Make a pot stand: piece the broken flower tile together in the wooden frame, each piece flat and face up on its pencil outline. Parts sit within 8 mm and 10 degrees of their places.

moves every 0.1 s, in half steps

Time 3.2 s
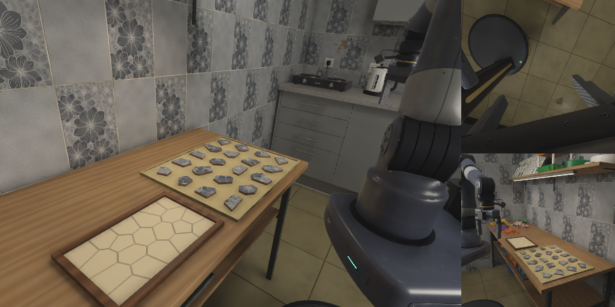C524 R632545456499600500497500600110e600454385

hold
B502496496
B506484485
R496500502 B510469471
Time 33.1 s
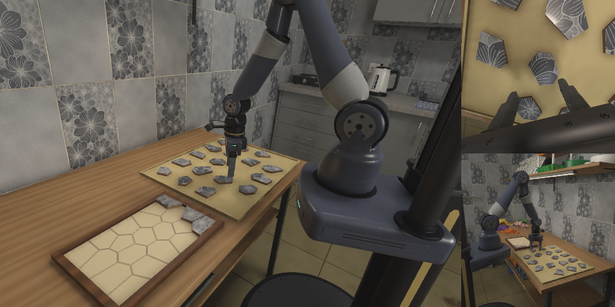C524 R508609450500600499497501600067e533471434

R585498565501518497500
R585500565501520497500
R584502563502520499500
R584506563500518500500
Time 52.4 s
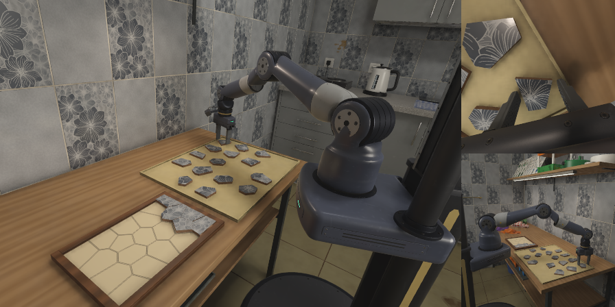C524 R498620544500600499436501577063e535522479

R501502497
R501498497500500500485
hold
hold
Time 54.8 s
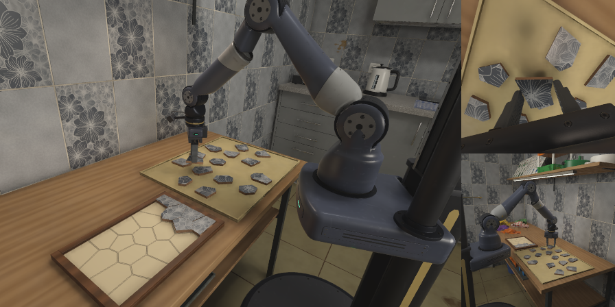C524 R471609465501600500484500599052e519486439

R469498400498516501500
R468498398500516500500
R467498400500516500500
R468500402498516501500
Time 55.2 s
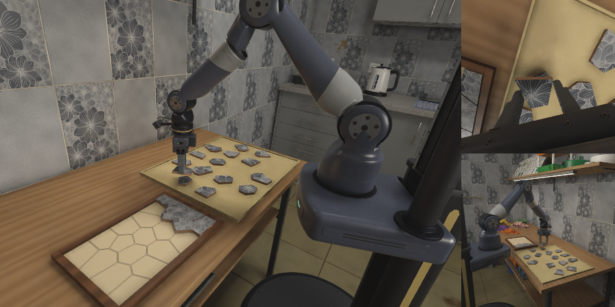C524 R463609443501600500496500600052e514484427

R467500399498518501500
R467500400500518500500
R467502400500516500500
R468504402498516501500
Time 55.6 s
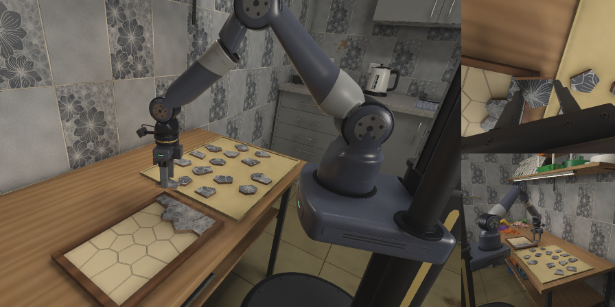C524 R456610421501600500509500600052e510485415

R472510410499518503500
R477516420498518501500
R482520442498516501500
R489520467500514500500
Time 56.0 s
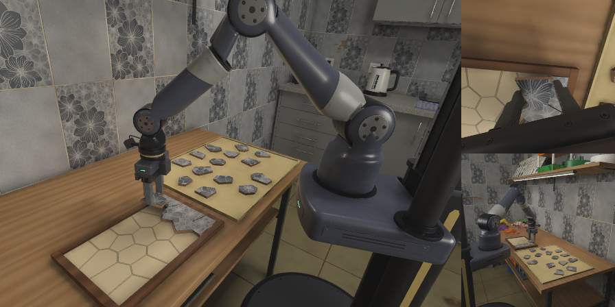C524 R451614406501600500522500598052e506489405

R495512485500510500500
hold
hold
hold
R503500501497502495500
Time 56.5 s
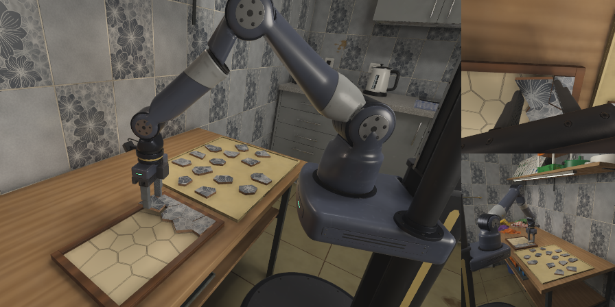C524 R450615405501600500525500597052e505491404

R504500498496506486500
R504502498496506482500
R504500498496506482500
R502502499
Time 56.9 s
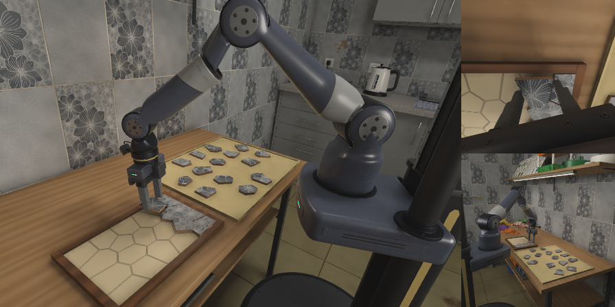C524 R451615405513599497529500596052e502495405

R502504499
R503508501500500500500
R503512501
R503508505
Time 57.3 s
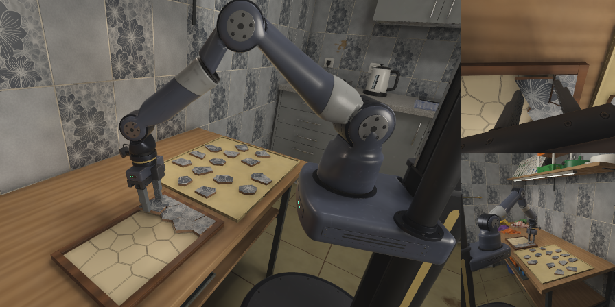C524 R451617404514599496529499596052e501497405

R504502509
hold
hold
hold
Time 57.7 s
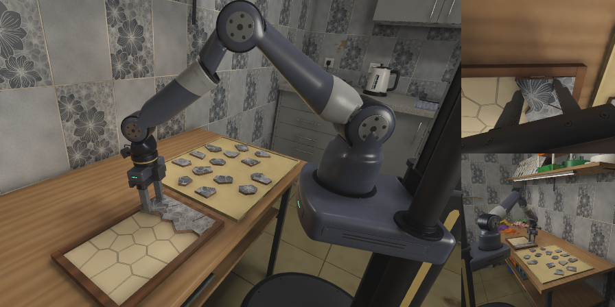C524 R451618406514599496530500596052e501497405

R503500501500500500510
R503500501500500500507
hold
hold
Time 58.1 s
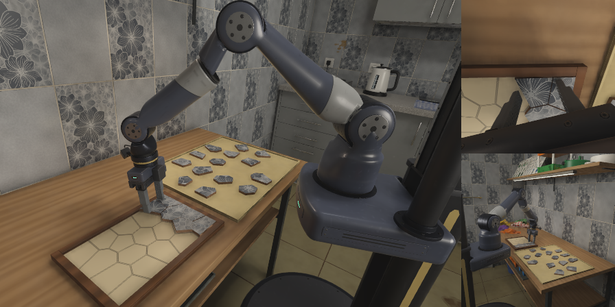C524 R451618406514599496529499596059e501498405

R502490504
R503478507501500502500
R513468523
R526464543499498503500
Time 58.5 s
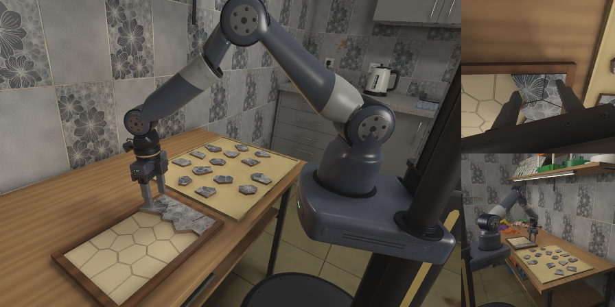C524 R452614408513599497530499596059e503494406

R536470563500498504507
R545476578502498504500
R548484586501498502500
R549490588501498502500
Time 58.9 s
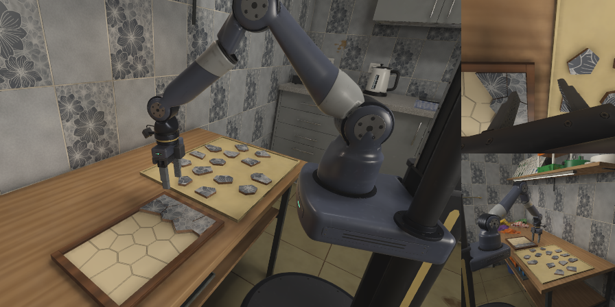C524 R462609426510599497528500596066e510486415

R549494588501498502500
R550496589501498502500
R550498589502498504500
R549500588
